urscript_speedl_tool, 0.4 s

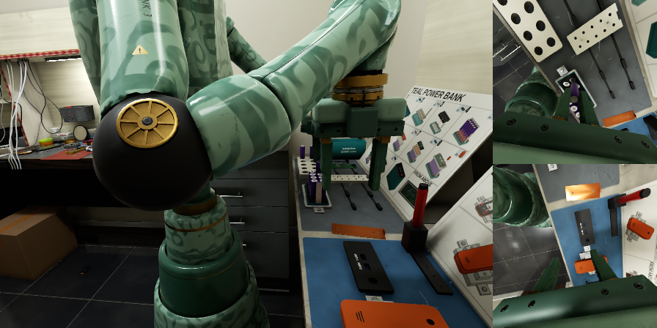R 146 163 357, 0 100 0, 99 0 -14, 57. L 195 240 685, 0 100 0, 62 0 -79, 17. Base. Camera 338, -2 33 94, 100 6 0

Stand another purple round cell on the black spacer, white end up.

speedl(in_tool([0.000, 0.000, 0.000, 0.00, 0.00, 0.00]), a=5) # right
rq_move(122) # right
speedl(in_tool([-0.014, 0.019, 0.015, -0.01, 0.00, 0.03]), a=5) # left
rq_move(239) # left
set_base([0.000, 0.000, 0.000])
